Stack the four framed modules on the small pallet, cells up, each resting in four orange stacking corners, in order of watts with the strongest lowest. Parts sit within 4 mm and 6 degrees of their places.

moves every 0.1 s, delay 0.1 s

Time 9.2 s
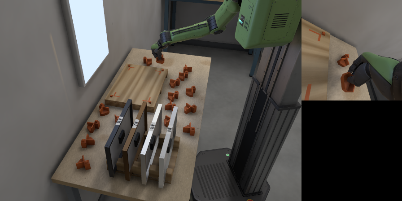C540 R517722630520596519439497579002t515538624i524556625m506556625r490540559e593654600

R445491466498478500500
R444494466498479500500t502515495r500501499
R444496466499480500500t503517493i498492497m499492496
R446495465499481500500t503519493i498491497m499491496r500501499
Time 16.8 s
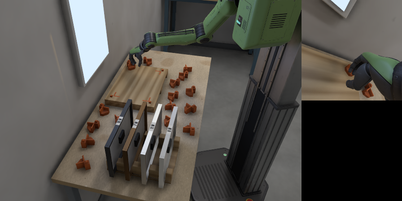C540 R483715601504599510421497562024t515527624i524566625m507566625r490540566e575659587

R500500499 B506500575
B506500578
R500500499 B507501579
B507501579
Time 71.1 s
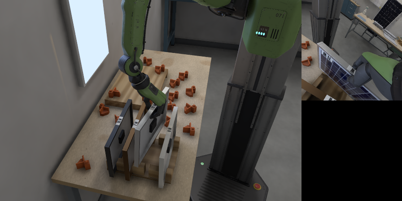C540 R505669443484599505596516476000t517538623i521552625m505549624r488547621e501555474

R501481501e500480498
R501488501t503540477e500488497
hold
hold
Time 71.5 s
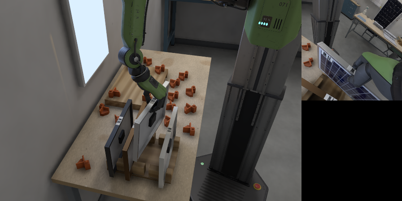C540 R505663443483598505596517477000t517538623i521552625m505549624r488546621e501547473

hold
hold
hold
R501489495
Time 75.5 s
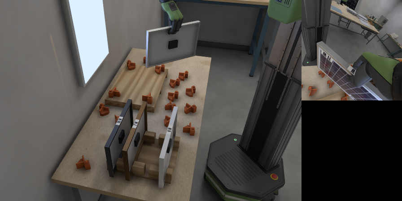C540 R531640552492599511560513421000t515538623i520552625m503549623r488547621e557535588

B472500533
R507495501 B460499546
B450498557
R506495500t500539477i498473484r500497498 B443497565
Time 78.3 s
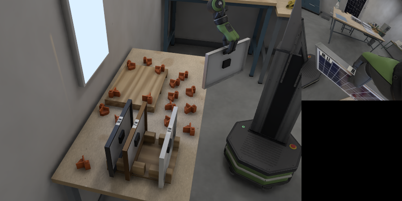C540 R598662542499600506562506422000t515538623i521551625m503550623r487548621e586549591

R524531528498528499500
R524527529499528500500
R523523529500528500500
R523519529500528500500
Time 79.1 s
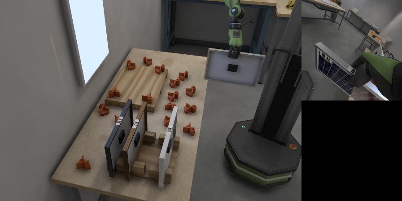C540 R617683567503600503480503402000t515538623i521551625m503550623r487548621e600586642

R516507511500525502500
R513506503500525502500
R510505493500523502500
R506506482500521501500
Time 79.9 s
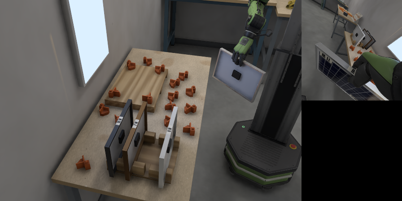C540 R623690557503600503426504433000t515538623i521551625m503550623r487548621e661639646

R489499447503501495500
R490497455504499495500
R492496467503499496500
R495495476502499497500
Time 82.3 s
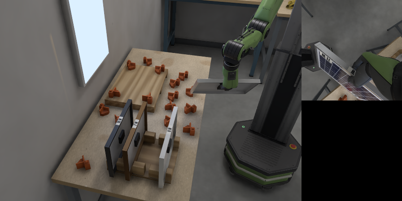C540 R590682508497567574514574434000t514538623i521551625m503550623r487548621e629636546

R450478525503483499500
R451475526503483499500
R452473528503484499500
R454472530502484500500
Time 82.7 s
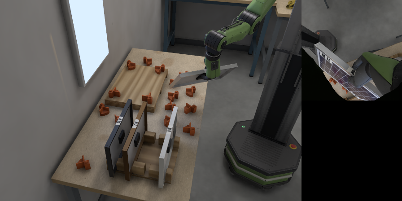C540 R567672518478565573532576443000t514538623i521551625m503550623r487548621e616627547

R456471531502484500500
R458470532502484500500
R459469533502484501500
R460469533501484502500
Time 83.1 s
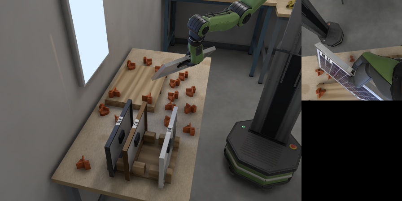C540 R546660530462563567545576454000t514538623i521552625m503550623r487548621e605619552

R462468533501484502500
R463468534502484502500
R464467534502484502500
R465466534502483503500t501538478i497472483m502488493
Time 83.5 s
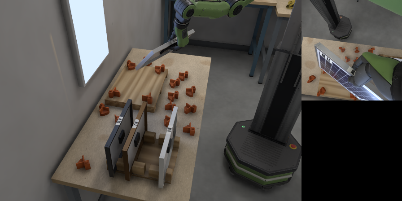C540 R527647543446562557554578467000t514538623i521552625m503550623r487548621e597611559

R465465534502483503500
R466466534502483504500
R467465534503482505500m501489494r501496498
R469466532503482505500
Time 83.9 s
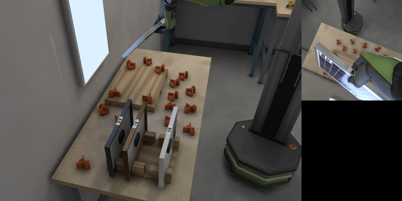C540 R511635555433560544558579481000t514537623i521551625m504550624r487548621e590601567

R473469529504483505500
R478475524504485505500
R484484517503489505500
R490492511503493504500
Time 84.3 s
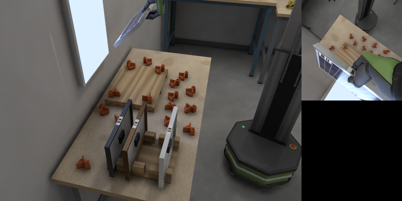C540 R497622568420553526555583500000t514537623i521551625m504550624r487549622e586594574

R496496506
R501497502501499502500
hold
hold
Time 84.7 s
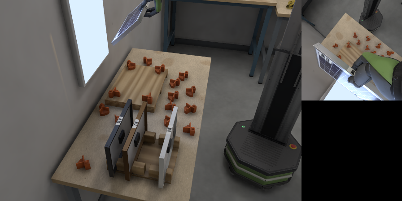C540 R494621570418552523554584505000t514538623i521551625m504551624r487549622e585593576

R502497499500500502500
hold
R502498499
R502501500e500507501
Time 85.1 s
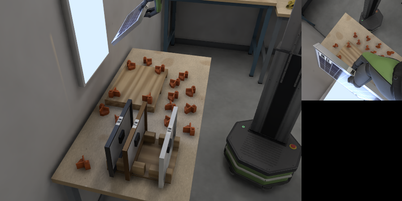C540 R494621570417551523554584505000t514538623i521551625m504551624r487549622e585594576

R502506500e500512501
R502510500501500502500e500516500
R502514500e500517501
R502518500e500518500
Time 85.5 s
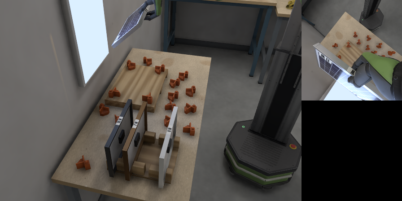C540 R494626570417551523553585505000t514538623i521551625m504550624r487549622e585598577

R502515499t502538478e500518500
R502513499e500517500
R502512500e500516500
R502512500e500516500
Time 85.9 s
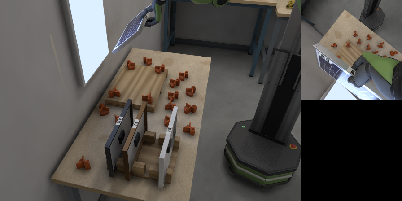C540 R494634570417551524553584505000t514538623i521551625m504551624r487549622e585605576

R502511500e500516500
R502512500e500516500
R502511500e500516500
R502511500e500516500
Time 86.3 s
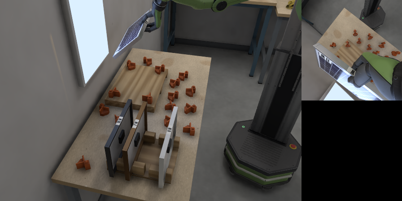C540 R494640570417551524553584505000t514538623i521551625m504551624r487549622e585611576

R503511500e500516500
R502511500e500516500
R502511500e500516500
R502511500e500516500
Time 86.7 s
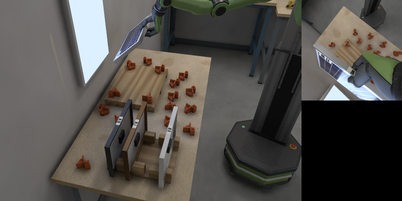C540 R494647570417551524553584505000t514537623i521551625m504551624r487549622e585618576

R502511500e500516500
R502512500e500516500
R502512500e500516500
R502512500t503538478i497472483m501489493e500516500
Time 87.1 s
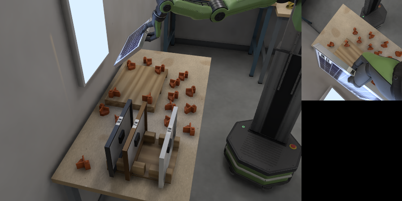C540 R494653570417551524553584505000t514538623i521551625m504551624r487549622e585624577

R502512500e500516500
R502512500m502488492r501495498e500516500
R502512500m503486492r501496498e500516500
R502511500e500516500
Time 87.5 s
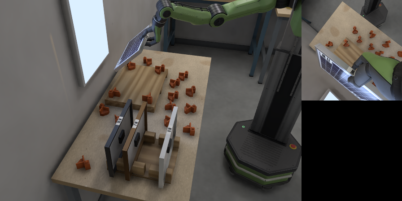C540 R494659570417551524553584505000t514538623i521552625m502550623r487548621e585631577

R502511500m502488493e500516500
R502512499m500490494e500516500
R502511499e500516500
R502511500m501488493e500516500
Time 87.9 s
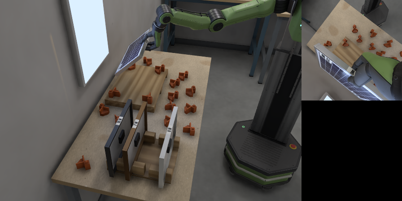C540 R494666570417551524553584505000t515538623i521552625m505551624r488549621e585637577

R502512500m500489494e500517500
R502513500e500517500
R502513500e500517500
R502512500m497491495e500517500
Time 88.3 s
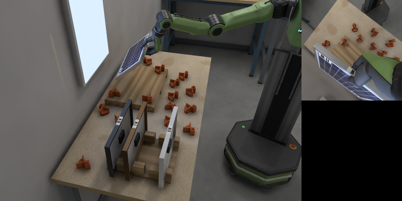C540 R494672570417551524553584505000t515537623i521551625m508551624r488549621e585644576

R502512500e500517500
R502513500e500517500
R502513500t504538479m501488493e500517500
R502512500e500517500
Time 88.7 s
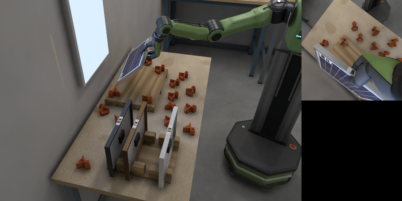C540 R494679570417551524553584505000t514538623i521552625m504551624r487549621e585651577

R502512500m502487492e500517500
R502510500e499516500
R502506500e499514500
Rm500490494e499508500
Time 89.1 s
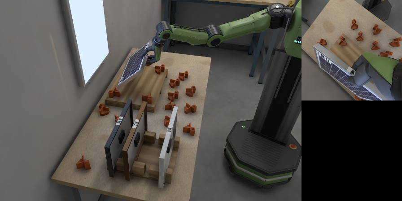C540 R494686570417551524553584505000t515537623i521551625m506551623r488549621e585658577

R501498499
R501497499m498490495
hold
hold
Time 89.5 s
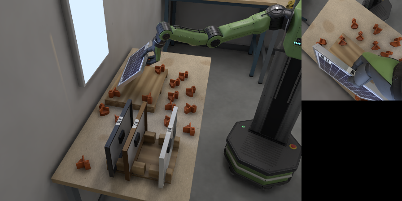C540 R494686570417551523553585505000t514537623i521551625m507551624r487549621e585660577

R499499503498502501500m500489494
R497501505496504500500
R496505506494505499500t505538478m502488493
R497510506494505498500m503487492e497484498
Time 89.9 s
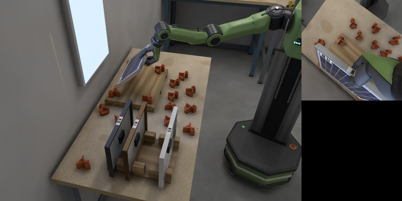C540 R493688572419553525555584499000t514537623i521551625m502550623r488548621e585657576

R499512504e499487498
R500510500m500489494e500495498
R501512499500500501500e500503498
R501510499e500504499
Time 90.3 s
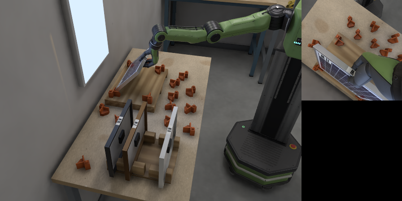C540 R492694573421556525557582494000t515537623i521551625m506551623r488548621e584652576

R503507498503501503500e501515499
R505507497505502505500e503527501
R506510496506501507500
R508512496507500508500
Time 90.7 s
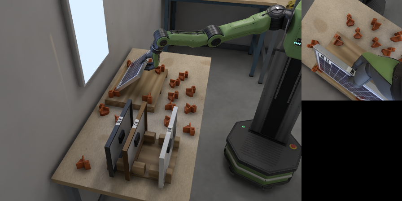C540 R494698572420552529553585496000t515537623i521551625m506550623r488548621e585658575

R509514497507499509500
R510515500507499510500t504539478m499490495r500498499
R510517502506498512500
R510518503504498513500
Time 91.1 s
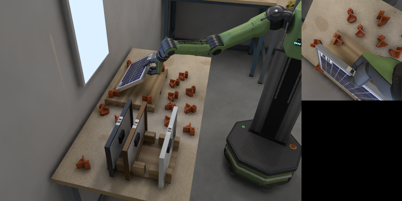C540 R497702571414539532543590505000t515537624i521551625m505550623r488547620e589674580

R509520503501499514500
R508521502498500515500m501490494
R506520502496500513500e512519522
R503516502495500510500
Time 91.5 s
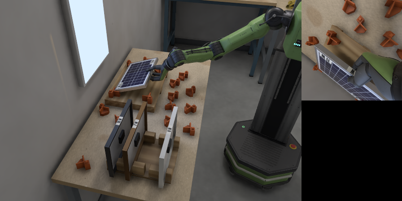C540 R501711570407519530521598505000t515537624i521551624m505550623r487548621e596688591

R501511503496500507500m499491495
R500510503498500504500
R499506503499500503500
hold
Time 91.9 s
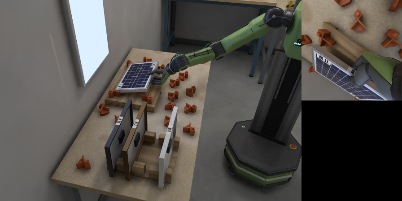C540 R502715570405512528512599500000t514537623i521550624m506550624r487550622e599692596

hold
R498501503r502494498
hold
R498501503500501500500
hold
R498502503500501499500t504530486i498480489m499492495r501495498
R498501502499503498500t501511497i499493497m499497499r500498499
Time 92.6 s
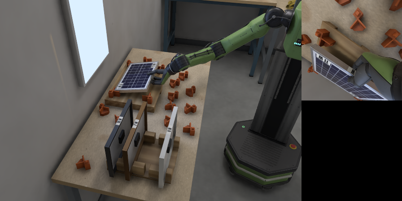C540 R502715570405511528511599499000t514537623i521550624m506550624r488550622e600692597

R497500501499504497500t500499500i500501500m500501500r500501500
R497500500499504497500t500498500i500502500m500502500r500502500
R498499500498504497500t500497499i500503500m501503500r500503500
R499499499t500496500i500504500m501504500r500504500
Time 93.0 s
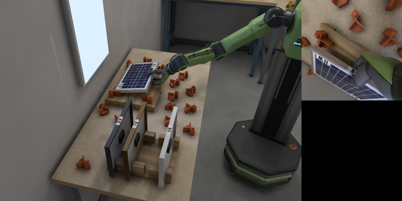C540 R502716570406514531514599497002t514535624i521552625m506552624r488552622e599692595

R499498499499502499500t500489500i500515500m500513500r500515500
Rt501483501i500526499m500520500r500526498
R500499499499501499500t501477501i499534498m498528500r501530497
Rt501479501i499534496m496530499r501528497
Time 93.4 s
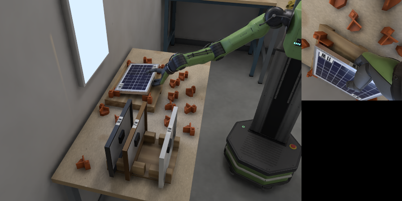C540 R501716570407517534516599495028t514525624i521570625m507567624r487568622e598691593

Rt500486500i499524496m496528497r500514500
Rm498508500
Ri500502499m500498501
R501500499500500499500t500495500i500497503m501500502r500501501
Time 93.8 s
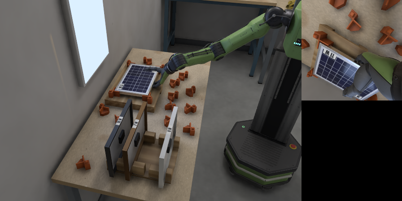C540 R501715570408517534516599495081t515504625i520605621m503595624r487595621e598690592

R502498498499503496500t500487499i501505502m501510501r500510501
R503495497499506494500t500485498i501505501m500513500r500511501
R506495496499506494500i501503500m500511500r500510500
R509498496499504495500i501503498m500507499r500503500
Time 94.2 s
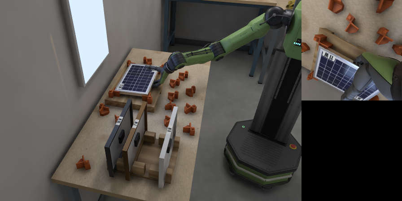C540 R502715569410521538520598493096t515492624i521607623m504602625r487604622e597689589

R510499497500503498500i500499500m500505500
R511499497i500497500
R515497496i500494502r500498500
R517494495500501500500i500497502
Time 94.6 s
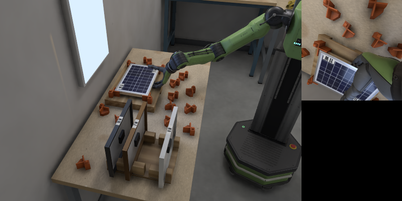C540 R507714568413525542524597492096t515487623i521607623m504608626r487608622e597689588

R517484495498504501500m500499499r500499500
R515477495495508503500i500501501m500498500
R516484495490514505500m500498500
R518496494485519507500
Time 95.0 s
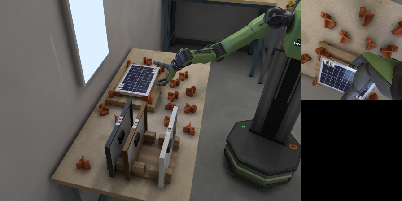C540 R514707566416525548519597484096t515487623i521606624m504607625r487606622e598691590

R518504492482522508500
R518507492481523509500
R519507492481523508500
R519507492482522508500
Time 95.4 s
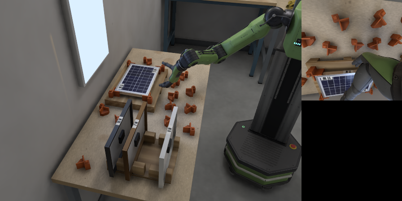C540 R523709563432531567497590456096t515487623i521604625m504607625r487606622e600693589

R518507491481522508500
R518508491481523507500
R518506491481523507500
R517505491481522508500
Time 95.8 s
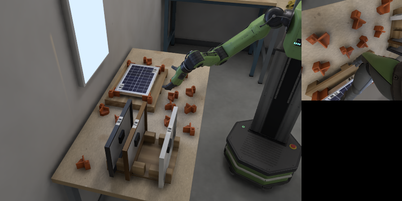C540 R531712560450542575473575440096t515487623i521604625m504607625r487606622e602696589

R516504493481522508500
R516503494481523508500
R517502494481523508500
R517503495481522507500
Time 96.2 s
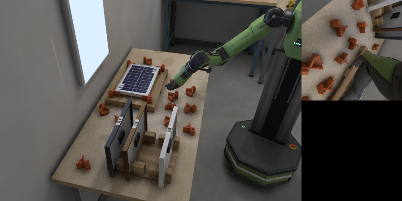C540 R540715556472561574439548437096t515487623i521604625m504607625r487606622e604698591

R517503495482522507500
R517503495481523507500
R517503495481523507500
R517504496481522507500
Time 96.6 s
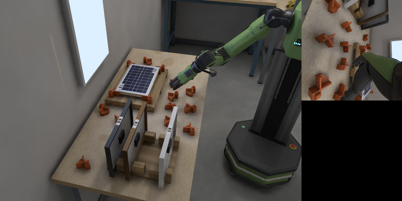C540 R548717554487579560415523452096t515487623i521604625m504607625r487606622e606701595

R517505496481522506500
R516505495481521506500
R514504496483518505500
R512504497486515503500
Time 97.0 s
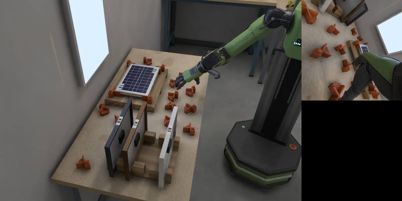C540 R556720551494592538403503478096t515487623i521604625m504607625r487606622e609703599

R509505498490512502500
R506505498493508501500
R503503499496504501500
hold
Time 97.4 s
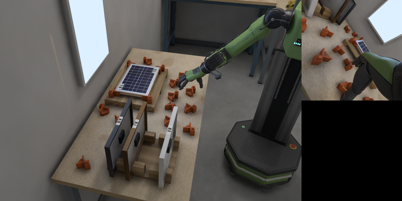C540 R559722550497597526400498493096t515487623i521604625m504607625r487606622e612705602

hold
R500500499
hold
hold
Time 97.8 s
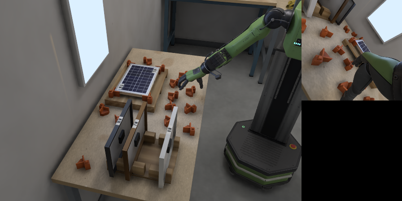C540 R559722550496597525400498493096t515487623i521604625m504607625r487606622e612705602

hold
R500500500
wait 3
Rr500498501
Ri501501499m501500500r500476500
Ri502501499m502500500r501445484
Rr502441458
Ri502504499r503463449
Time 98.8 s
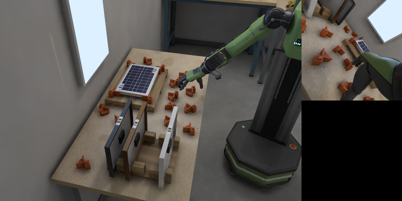C540 R559722550496597525400498493096t515487623i522602625m505607625r487577620e612705602

Rr502488465
hold
Rr500500494
hold
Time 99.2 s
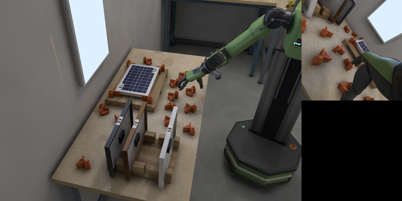C540 R559722550496597525400498493096t515487623i524605625m506607625r490540570e612705602

B500500496
B501500484
B502500467
R500500501 B502500451
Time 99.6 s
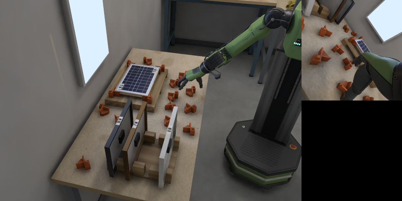C540 R559722552497597525400498495096t515487623i524605624m506607625r490540566e612705604

B502500441
R500500501 B503500437
B503500440
B502500450
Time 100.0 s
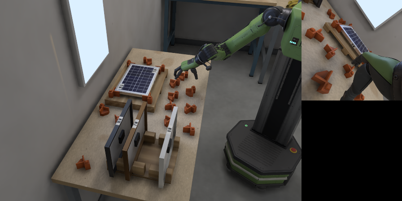C540 R555722578501597526401498512096t515487623i524605624m506607625r490540566e617705620

B501500465
B501500483
R500499499
R500500498
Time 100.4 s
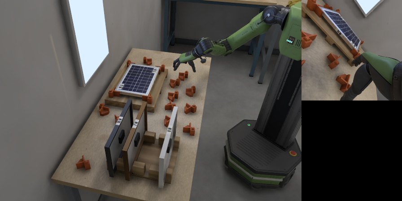C540 R555722595504597525403498523096t515487623i524605624m506607625r490540566e621705630

hold
hold
hold
hold
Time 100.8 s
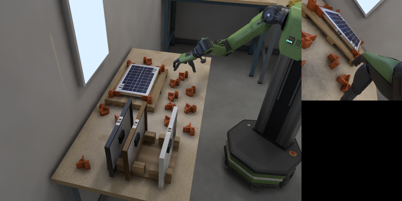C540 R555722595504597525403498523096t515487623i524605624m506607625r490540566e621705629

hold
hold
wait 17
R500502501t500513502i500493501m500493500
R500504503501500500500t500518502i500488501m500488500
